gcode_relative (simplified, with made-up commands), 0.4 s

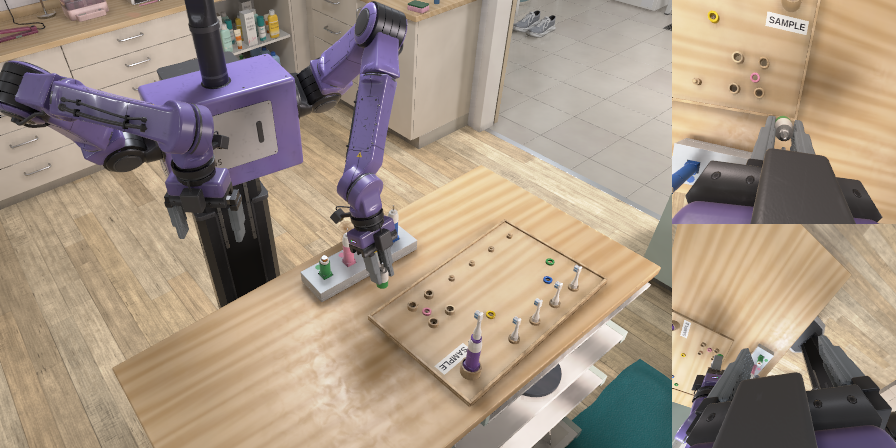R 475 -159 366, -1 0 -100, -57 -82 0, 94. L 522 165 130, 31 6 -95, 22 -98 1, 25. Base. Camera 1244 -270 1004, -69 32 -65, 46 89 -5

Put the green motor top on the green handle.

T2 G91 G1 X-63.4 Y-33.0 Z15.6 A0.3 B0.2 C16.9 S0.0
